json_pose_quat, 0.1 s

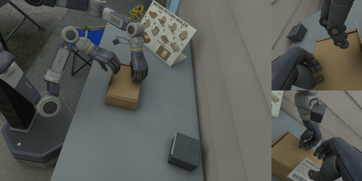R 494 -10 977, 34 -1 -94, 94 -3 34, 36, tips 15 21 125, 21 72 125, 4 72 125, -12 73 122, -28 74 109. L 609 15 912, -1 -7 -100, -44 89 -6, 12, tips 15 -33 124, 21 -60 125, 4 -60 125, -12 -61 122, -28 -63 109. Base. Camera 584 -675 1663, 5 63 -77, 98 11 15
{"right": {"position": [0.494, -0.010, 0.977], "rotation": [0.125, 0.707, 0.686, 0.118], "gripper": 0.036, "thumb": [0.015, 0.021, 0.125], "index": [0.021, 0.072, 0.125], "middle": [0.004, 0.072, 0.125], "ring": [-0.012, 0.073, 0.122], "little": [-0.028, 0.074, 0.109]}, "left": {"position": [0.609, 0.015, 0.912], "rotation": [0.013, 0.228, -0.973, 0.032], "gripper": 0.012, "thumb": [0.015, -0.033, 0.124], "index": [0.021, -0.060, 0.125], "middle": [0.004, -0.060, 0.125], "ring": [-0.012, -0.061, 0.122], "little": [-0.028, -0.063, 0.109]}, "base": [0.000, 0.000, 0.000]}

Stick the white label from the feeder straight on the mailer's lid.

{"right": {"position": [0.492, -0.010, 0.963], "rotation": [0.125, 0.707, 0.686, 0.120], "little": [-0.028, 0.075, 0.109]}, "left": {"position": [0.609, 0.017, 0.907], "rotation": [0.014, 0.228, -0.973, 0.031], "gripper": 0.017, "thumb": [0.013, -0.029, 0.125]}}
